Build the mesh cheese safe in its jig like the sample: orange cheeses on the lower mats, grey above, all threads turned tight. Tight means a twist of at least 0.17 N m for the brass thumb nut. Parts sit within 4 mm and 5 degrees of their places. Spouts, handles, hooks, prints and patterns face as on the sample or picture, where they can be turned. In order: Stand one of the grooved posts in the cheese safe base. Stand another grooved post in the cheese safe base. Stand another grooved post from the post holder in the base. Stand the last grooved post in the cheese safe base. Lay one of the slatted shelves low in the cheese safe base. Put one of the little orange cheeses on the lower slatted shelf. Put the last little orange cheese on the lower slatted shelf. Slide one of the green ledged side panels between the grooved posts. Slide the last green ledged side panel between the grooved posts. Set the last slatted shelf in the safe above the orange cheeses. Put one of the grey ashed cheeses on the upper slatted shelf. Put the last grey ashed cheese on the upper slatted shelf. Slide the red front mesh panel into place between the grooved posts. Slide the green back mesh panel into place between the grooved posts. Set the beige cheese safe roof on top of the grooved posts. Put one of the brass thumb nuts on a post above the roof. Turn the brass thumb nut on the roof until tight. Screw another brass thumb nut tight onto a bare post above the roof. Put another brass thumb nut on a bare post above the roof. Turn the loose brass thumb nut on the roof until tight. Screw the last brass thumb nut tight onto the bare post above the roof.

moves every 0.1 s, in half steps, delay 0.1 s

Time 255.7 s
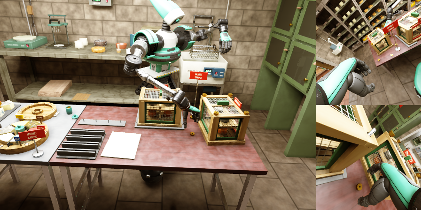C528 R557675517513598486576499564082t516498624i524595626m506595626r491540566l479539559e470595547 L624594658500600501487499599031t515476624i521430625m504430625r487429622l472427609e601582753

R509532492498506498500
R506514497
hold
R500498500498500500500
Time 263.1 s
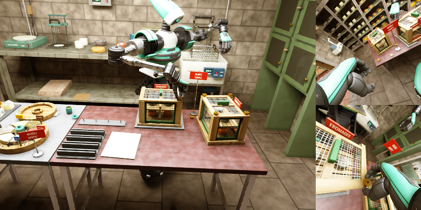C528 R537638538518598489552500585029t515527624i524572625m507571625r490543556l478542551e444581553 L624594658500600501487499599031t515476624i521430625m504430625r487429622l472427609e601583753

Rt500495500i500499500m500501500r500498506l501498505
R500500500500500502500i500499500l500499504
R502498500506500511500i500500501l500499503
R504498501512500520500t500498501r500500502l500500502
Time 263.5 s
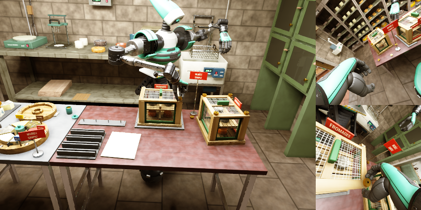C528 R537638538515598491552500585034t515523624i524572625m507572625r490540562l478540555e445581552 L624594658500600501487499599031t515476624i521430625m504430625r487429622l472427609e601583753

R506498501515500524500r500500502
R508500500515500524500r500500502l501500502
R517500503509500515500r500500502
R522502508r500500502l500500502
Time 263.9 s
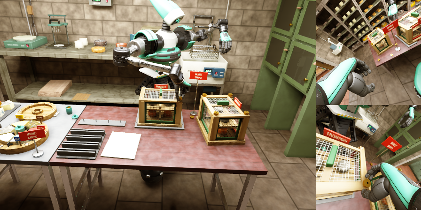C528 R539638539501600500552500585036t515521625i524572626m507572625r490540564l479540558e453581549 L624594658500600501487499599031t515476624i521430625m504430625r487429622l472427609e601583753

R505502517500500502500r500500502l500500502
R485502527
R481500538
R492500544t503505499
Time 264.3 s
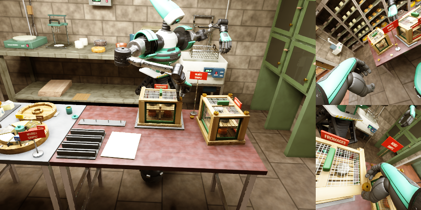C528 R537638544500600500552500585042t514515625i524572626m507572625r490540566l478540559e451582549 L624594658500600501487499599031t515476624i521430625m504430625r487429622l472427609e601583753

R514498542t503508499
R532498529t501509499
R540498505t499508499
R537500479t497504499
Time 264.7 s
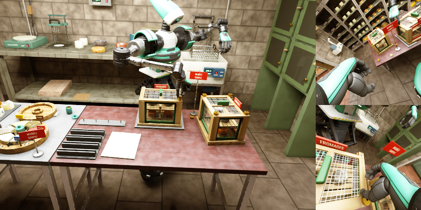C528 R542638549500600500552500585032t519525624i524572626m507572625r490540566l478540559e454582549 L624594659500600500487500599031t515476624i521430625m504430625r487429622l472427609e601583753

R523502461t496500500
R506502454t495496500
R482502459t496493501e498494500
R466502472t498491502
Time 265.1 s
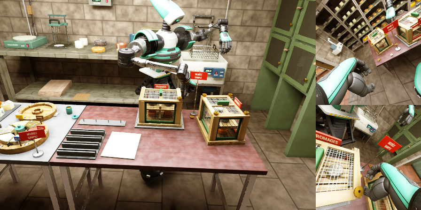C528 R544638541500600500552500585030t512527623i524572626m507572625r490540566l478540559e458582547 L625594658500600501487499599031t515476624i521430625m504430625r487429622l472427609e601583753

R458502496t500491502
R463502519t503493501
R476500537t505496501
R492498544t506501500
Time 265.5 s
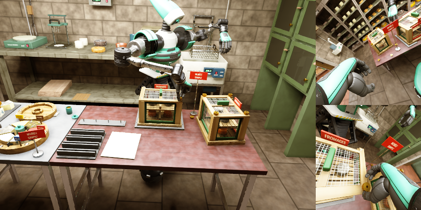C528 R538638543500600500552500585043t511514625i524572626m507572625r490540566l478540559e451581549 L624594658500600501487499599031t515476624i521430625m504430625r487429622l472427609e601583753

R514498540t505505500
R532498529t503508499
R540500505t500508499
R537500481t497507499
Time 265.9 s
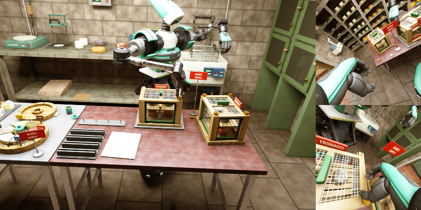C528 R542638549499600500552500585036t521520624i524572626m507572625r490540566l478540559e453582549 L624594658500600500487499599031t515476624i521430625m504430625r487429622l472427609e601583753

R525500461t495504500
R507502452t493499501
R484502456t494494501
R466502470t497490502
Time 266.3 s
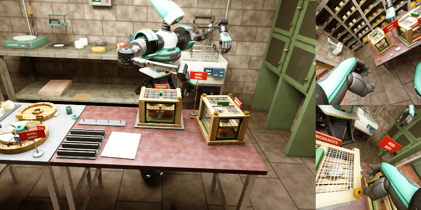C528 R544638541500600500552500585029t511528623i524572626m507572625r490540566l478540559e458582547 L625594658500600501487499599031t515476624i521430625m504430625r487429622l472427609e601583754

R458502494t499490501
R463500517t503491501e462490513
R474500535t506495501
R492500544t507500501
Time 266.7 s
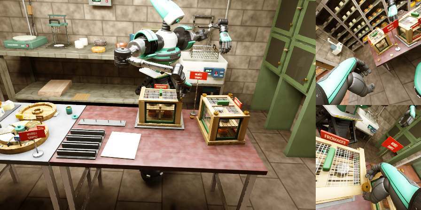C528 R538638543500600500552500585043t511514625i524572626m507572625r490540566l478540559e451581549 L624594658500600501487499599031t515476624i521430625m504430625r487429622l472427609e601582753

R514500540t506505500
R531498527t504508500
R539498503t501509499
R535500479t497508499
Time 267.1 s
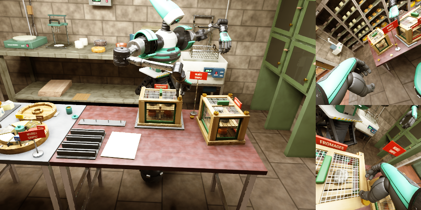C528 R543638549499600500552500585035t522522624i524572626m507572625r490540566l478540559e454582549 L624594658500600500487499599031t515476624i521430625m504430625r487429622l472427609e601582753

R523500461500500498500t494504499
R508502454t492499500
R486502456t493494501
R467504467t496490501
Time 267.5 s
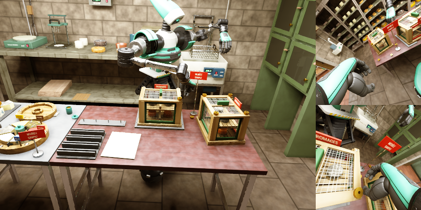C528 R545638542500600500552500585028t513529623i524572626m507572625r490540566l478540559e458582547 L625594659500600500487499599031t515476624i521430625m504430625r487429622l472427609e601582754

R458502492t499490501
R461500511t502491501
R474500503t505495501
R489502484t506500501
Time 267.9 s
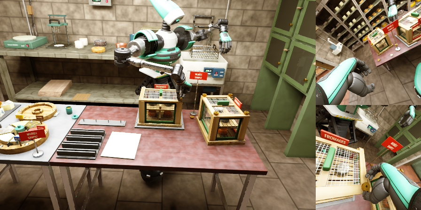C528 R537639541500600500552500585040t513517624i524572626m507572625r490540566l478540559e452582549 L624594658500600501487499599031t515476624i521430625m504430625r487429622l472427609e601582753

R500502478t504502500
Rt501504500
hold
hold
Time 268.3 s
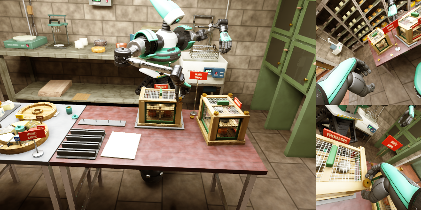C528 R538639539500600500552500585037t515520624i524572626m507572625r490540566l478540559e453582549 L624594658500600501487499599031t515476624i521430625m504430625r487429622l472427609e601582753

hold
hold
R513498504
R522498508
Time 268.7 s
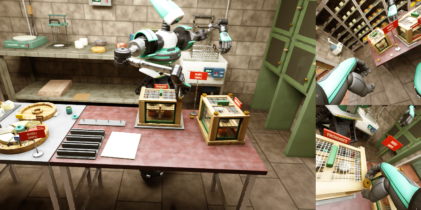C528 R539639539500600500552500585036t515521624i524572626m507572625r490540566l478540559e453582549 L624594658500600501487499599031t515476624i521430625m504430625r487429622l472427609e601582753

R509498517
R486498525
R481498538e475490509
R490500545t503505500
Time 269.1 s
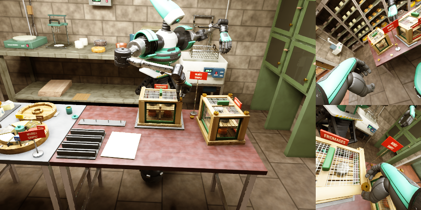C528 R538639543500600500552500585042t513515625i524572626m507572625r490540566l478540559e451582549 L624594658500600501487499599031t515476624i521430625m504430625r487429622l472427609e601582753

R512498542t503508499
R532500529t501510499
R542500504t499509499
R537500481t497505499
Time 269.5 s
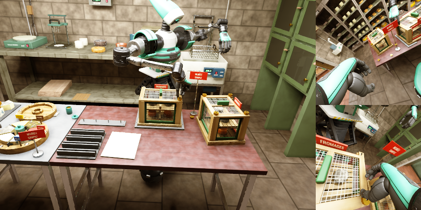C528 R543638549500600500552500585031t519526624i524572626m507572625r490540566l478540559e454581549 L624594659500600500487500599031t515476624i521430625m504430625r487429622l472427609e601582754

R523500461t495501500
R506500454t495497500
R484502460t496494501
R467502474t499492501
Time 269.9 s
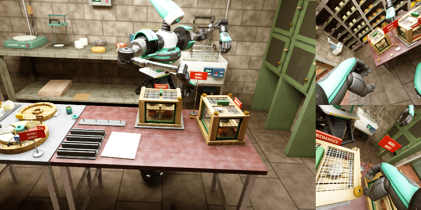C528 R544639541500600500552500585030t512527623i524572626m507572625r490540566l478540559e458582547 L625594658500600501487499599031t515476624i521430625m504430625r487429622l472427609e601582754

R461500497t500493501
R463500519t503493501
R476500537t505496501
R492500546t506501501
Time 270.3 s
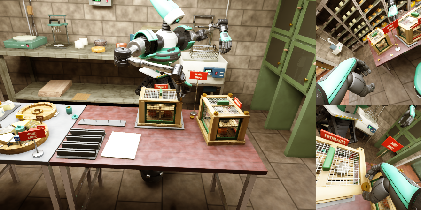C528 R537639544500600500552500585043t513514625i524572626m507572625r490540566l478540559e451582549 L624594658500600501487499599031t515476624i521430625m504430625r487429622l472427609e601582753

R514498542t505505500
R532498529t503508500
R540498505t500508499
R537500481t496507499e536496487
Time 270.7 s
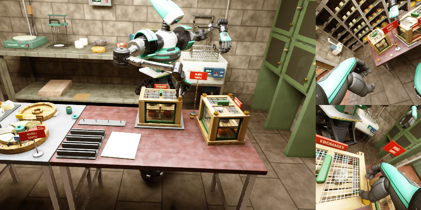C528 R542638549500600500552500585036t522521625i524572626m507572625r490540566l478540559e453582549 L624594658500600500487499599031t515476624i521430625m504430625r487429622l472427609e601582753

R526500463t493504499
R510500453t492499500
R486502456t492493501
R469504465t495489502
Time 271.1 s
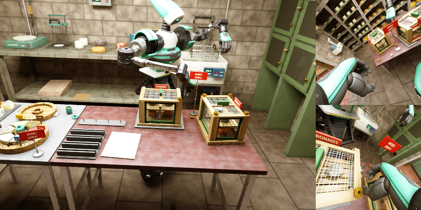C528 R545638542500600500552500585027t513530623i524572626m507572625r490540566l478540559e458582547 L625594659500600500487500599031t515476624i521430625m504430625r487429622l472427609e601582754

R459504477t498489502
R461502487t502489501
R477500494t503496500
Rt503501500
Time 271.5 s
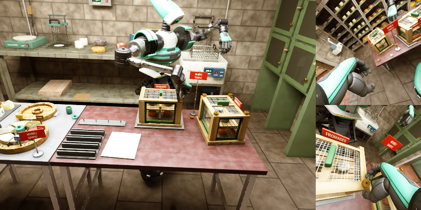C528 R538639539501600500552500585039t512518624i524572626m507572625r490540566l478540559e453582549 L624594658500600501487499599031t515476624i521430625m504430625r487429622l472427609e601582753

hold
hold
Rt501501500
Rt501506500i500493500m500495501
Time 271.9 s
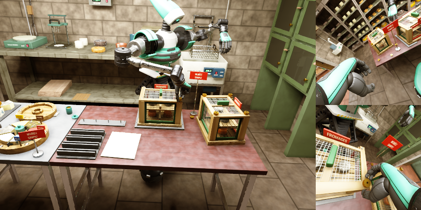C528 R538639539500600500552500585036t514521624i524572626m507572625r490540566l478540559e453582549 L624594658500600501487499599031t515476624i521430625m504430625r487429622l472427609e601582753

Rt501511500m500490501
Rt500510500i500493499m500493500
R500498500t500504500i500494500m500494500
Rt500506498i499495499m499495498
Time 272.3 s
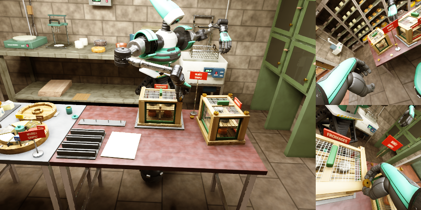C528 R538639539500600500552500585022t515528625i524565626m507565626r490540566l478540559e453582549 L624594658500600501487499599031t515476624i521430625m504430625r487429622l472427609e601582753

Rt502521492i498488496m499488495r500500498l501500498
Rt503525491i498487495m499487494r500500497
Rt503522492m500488495l501500497
Rt503524491i498487495m500486494r500500497
Rt503526490i498485495m499485493r500500497l500500498
R500498500500520500500t502521493i498488496m499488495r500500497l500500498
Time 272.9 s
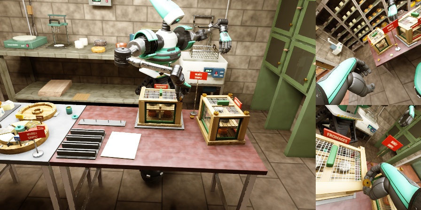C528 R538639539500600500552500585018t515530624i524564625m507564626r490540562l479540556e453582549 L624594658500600501487499599031t515476624i521430625m504430625r487429622l472427609e601582753

R500498500500552502500i498489497r500500497l500500498
R500498500500580500500t503521493l500501498
R500498500500590500500t504523492i497488496m499487495r500501497l500501498
R500498500500590500500t504524491i497487495m499486494l500501498
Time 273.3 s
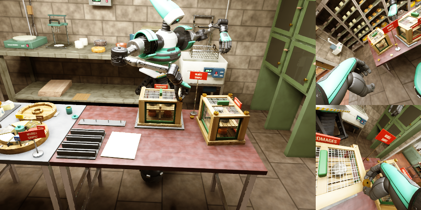C528 R538639539500600500580500560018t514530624i525563626m506564626r491540559l479540554e443581553 L624594658500600501487499599031t515476624i521430625m504430625r487429622l472427609e601582753

R500498500500590500500t505524491i497487496l500501498
R500498500500572498500t507523492i498488496m500487494r499501499
R500498500500538498500m500488495r499501499l500501499
Rt509522493
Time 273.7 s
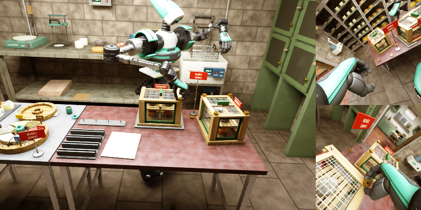C528 R538639539500600500599500510018t511530624i525562625m506564626r490542557l478541551e434580559 L624594658500600500487499599031t515476624i521430625m504430625r487429622l472427609e601582753

R502498498500502500500t509521493i497490497r500501499
Rt510520494i497491497m500488495
Rt510519494m500489495
R502498498500506500500r500501500
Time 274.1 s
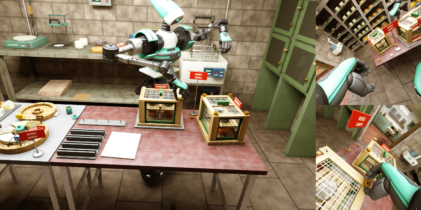C528 R538639539500600500600500508018t512530624i524562625m507564626r490542556l478542551e434580559 L624594658500600501487499599031t515476624i521430625m504430625r487429622l472427609e601582753

R500498498500536502500t510518494i498491497m499489496
R500498498500562500500t510519494
R500498500500552500500
Rt510520493i497490497m499489495
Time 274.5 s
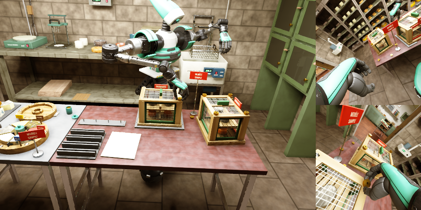C528 R538639539500600500598500482018t513530624i525562625m507564626r490543556l478542551e432580560 L624594658500600501487499599031t515476624i521430625m504430625r487429622l472427609e601582753

R500498498500506500500
hold
hold
Rt505511498i499495499m500494498
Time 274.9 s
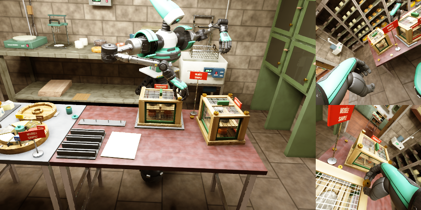C528 R538639539500600500597500478018t513530624i524562625m506564626r490543556l478542551e432580560 L624594658500600501487499599031t515476624i521430625m504430625r487429622l472427609e601582753

Rt499500500i501500500m500499500
Rt500499500i500501500m500501500
Rt501499500i499502500m500501500
Rt501499500i499502500m500502500
